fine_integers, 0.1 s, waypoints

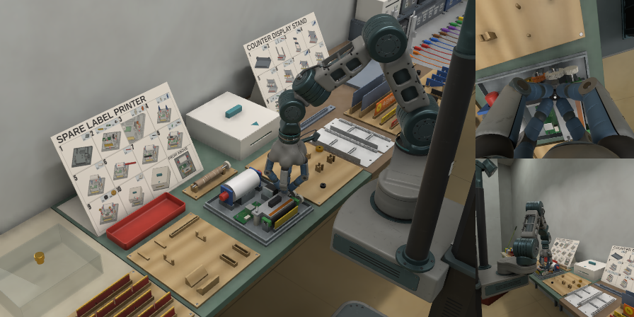R 380 63 74, 0 0 -100, -46 89 0, 14, tips 0 -17 157, 17 0 157, 0 17 157, -16 0 157. Base. Camera -374 1217 1130, 51 -64 -58, -77 -64 2
37998,6306,7355,-7391,30499,-44,1412,0,-1657,15664,1667,0,15654,0,1654,15682,-1640,0,15666,0,0,0

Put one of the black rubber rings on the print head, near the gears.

37993,6305,6444,-7264,30563,84,1279,0,-1601,15645,1609,0,15625,0,1548,15645,-1579,0,15634,40,1,-6
